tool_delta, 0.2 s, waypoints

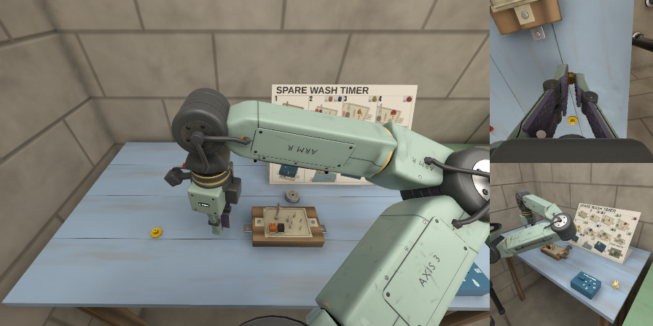R -56 380 242, -1 100 1, -23 1 -97, 8. Base. Camera 478, 0 65 76, 100 0 0

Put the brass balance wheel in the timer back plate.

R553480497499501502498 B500500500
